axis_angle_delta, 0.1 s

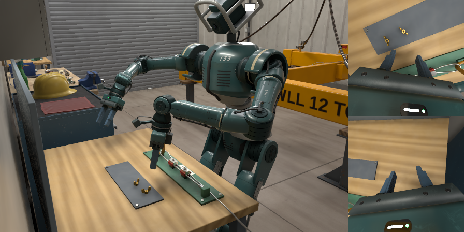R 535 -267 134, 60 13 -79, 22 -98 0, 54. L 508 122 86, 19 -9 -98, -62 -78 -5, 54. Base. Camera 981 945 558, -54 -79 -31, -82 57 -2

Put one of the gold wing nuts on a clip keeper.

right position: 0.0 0.0 0.0; rotation: 0.87 -0.10 0.48 0.1
left position: 3.9 -1.4 -0.8; rotation: 0.28 0.44 -0.85 15.2
